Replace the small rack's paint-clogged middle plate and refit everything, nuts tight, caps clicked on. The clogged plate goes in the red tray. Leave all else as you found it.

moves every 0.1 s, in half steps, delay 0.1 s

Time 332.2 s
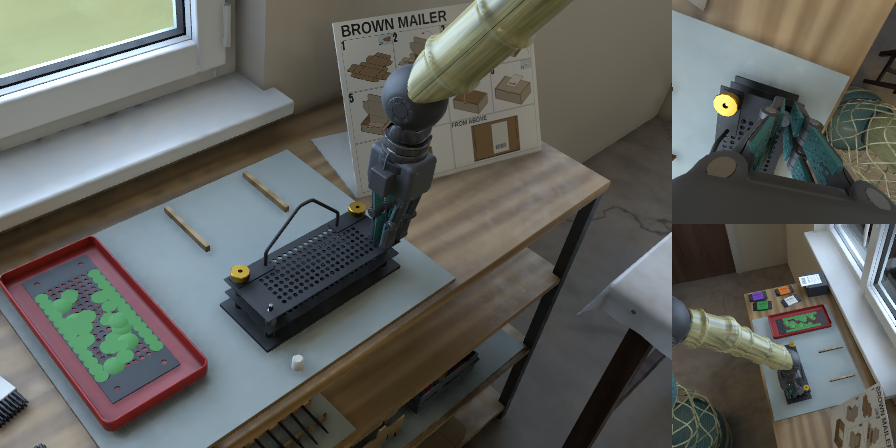C541 R537677450500600501570500429011e596522411

R500500500
R500496500
hold
hold
R500500500
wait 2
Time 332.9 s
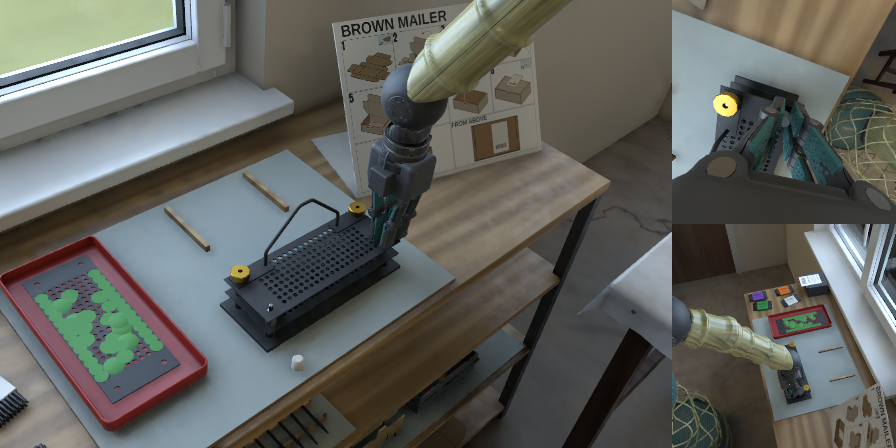C541 R537677450500600500570500429010e596521410

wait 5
R500500500500500500518
hold
hold
hold
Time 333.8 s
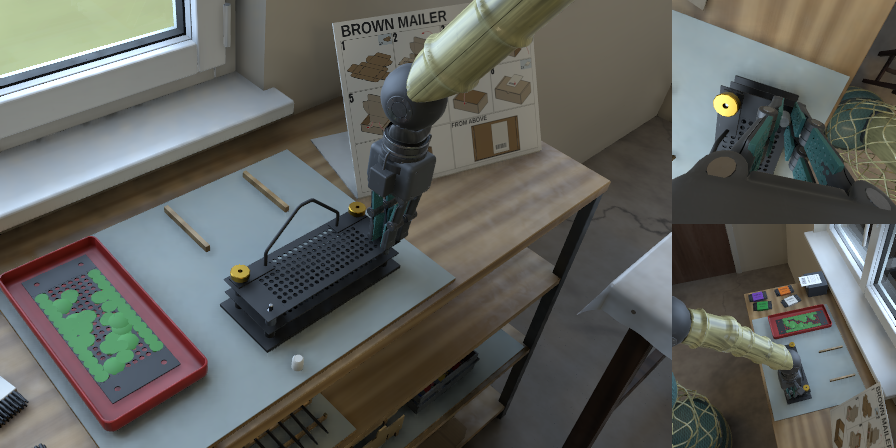C541 R537677450500600500570500429022e596521410

hold
hold
R499478498
R497458495
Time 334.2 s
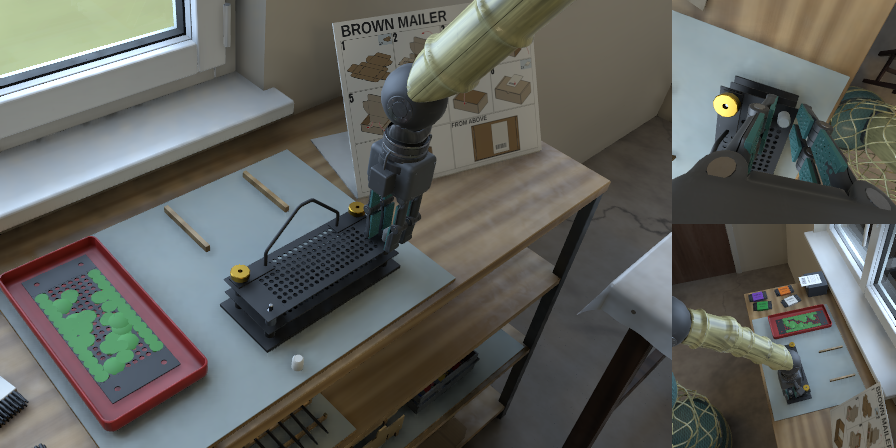C541 R538677450500600500570500429029e596521410

R489452479
R476462461
R461474437e489484458
R451482418
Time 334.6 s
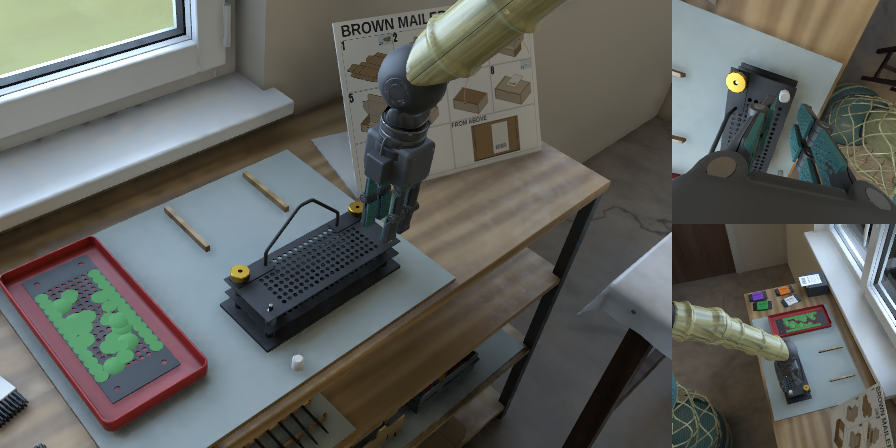C541 R534668445500600500570500429029e599517404

R447492411500502500500
R443500408
R443508408e456500456
R444514410
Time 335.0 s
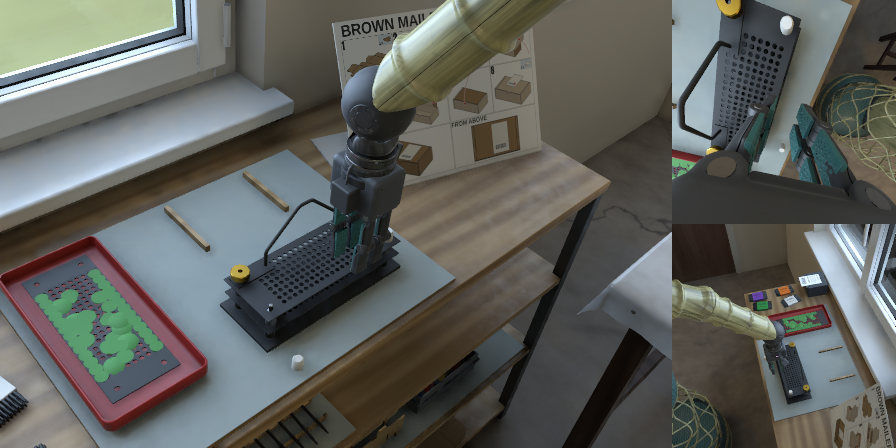C541 R522666425500600501570500428029e591515391

R446524413
R447534415
R454546425
R464554442498502501500e443528488
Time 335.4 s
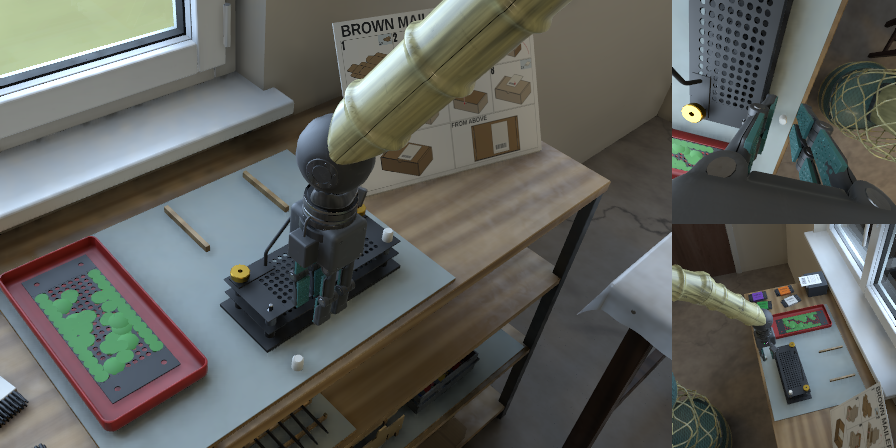C541 R510672406500600501570500428029e579516380

R478550464
R489542483
R497524495
hold
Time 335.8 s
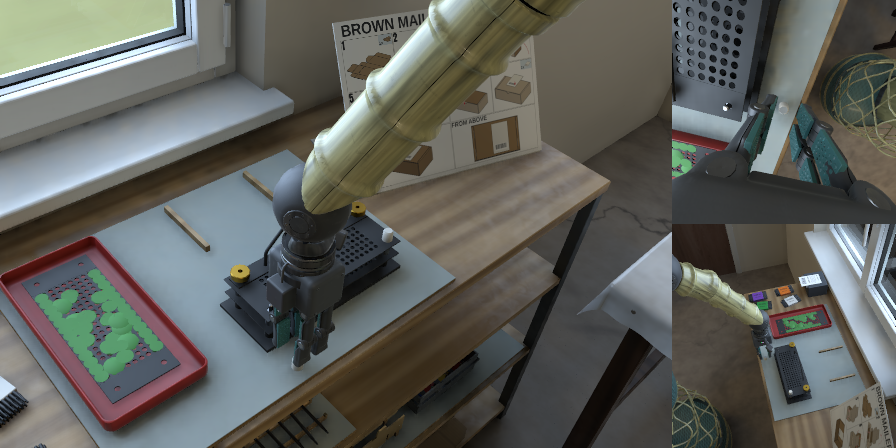C541 R506683399500600500569500428029e568522378

hold
hold
R498514501
R499528503
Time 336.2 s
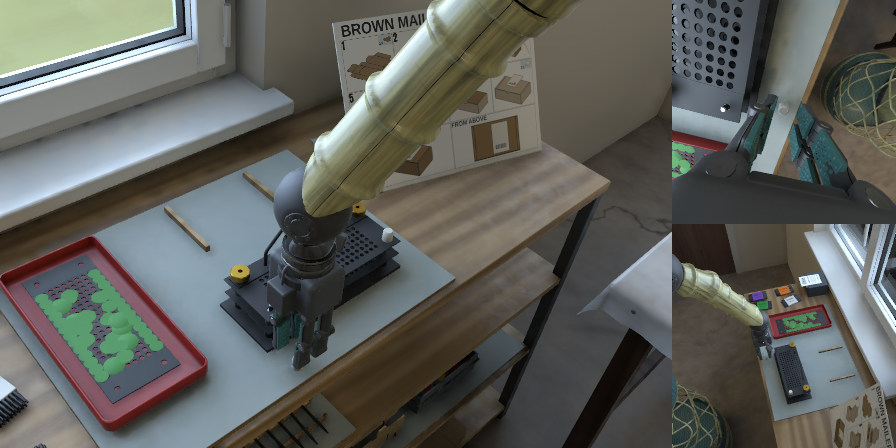C541 R506683399500600500569500428029e567522379

R499534503
R500532500
R501524497
R499514498
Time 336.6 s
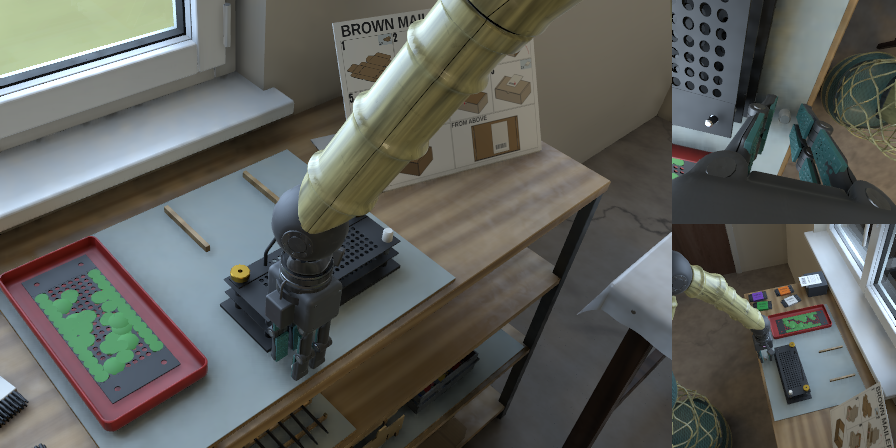C541 R506690399500600500569500428029e562526380

R500506500
hold
hold
hold
R500498500500500500471
